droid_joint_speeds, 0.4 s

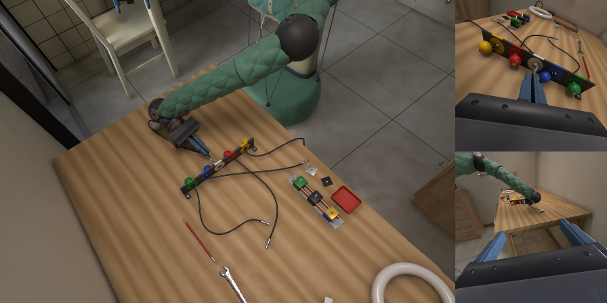R joints 33 68 -28 123 -53 36 -59, 680 -248 948, 35 92 -15, 93 -32 18, 110. L joints 103 31 -129 83 -113 116 148, 867 409 790, -13 91 -39, 98 17 9, 4. Torso joints 477. Camera 1080 892 1642, -27 -43 -86, -74 66 -10

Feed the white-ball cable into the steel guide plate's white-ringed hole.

[0.00, 0.00, 0.00, 0.00, 0.00, 0.00, 0.00, 0.00, 0.01, -0.02, -0.04, 0.02, -0.07, 0.01, 0.01, 1.00, 0.000]
